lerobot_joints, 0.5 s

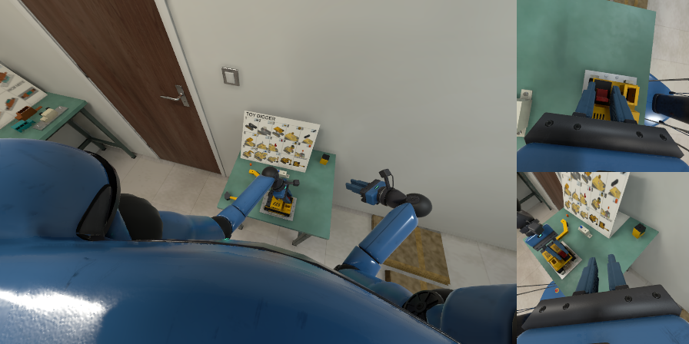R joints 31 4 107 49 -97 111, 508 -280 266, 49 58 -65, 77 -64 1, 21. L joints -22 9 77 29 -76 105, 453 -45 79, -2 -50 -87, -100 3 0, 29. Torso joints 804. Base. Camera 94 18 933, 48 13 -87, 27 -96 0
{"right_j1.pos": 31.3, "right_j2.pos": 4.2, "right_j3.pos": 107.2, "right_j4.pos": 49.3, "right_j5.pos": -97.2, "right_j6.pos": 111.5, "right_grip.pos": 22, "left_j1.pos": -21.6, "left_j2.pos": 8.7, "left_j3.pos": 76.6, "left_j4.pos": 28.9, "left_j5.pos": -76.2, "left_j6.pos": 105.1, "left_grip.pos": 31, "t1.pos": 804.5, "forward.pos": 0.0, "left.pos": 0.0, "turn_left.pos": 0.0}

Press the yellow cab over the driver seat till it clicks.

{"right_j1.pos": 26.3, "right_j2.pos": 5.7, "right_j3.pos": 106.3, "right_j4.pos": 43.0, "right_j5.pos": -92.6, "right_j6.pos": 91.4, "right_grip.pos": 22, "left_j1.pos": -16.2, "left_j2.pos": 1.2, "left_j3.pos": 94.8, "left_j4.pos": 30.4, "left_j5.pos": -83.2, "left_j6.pos": 112.7, "left_grip.pos": 31, "t1.pos": 804.5, "forward.pos": 0.0, "left.pos": 0.0, "turn_left.pos": 0.0}
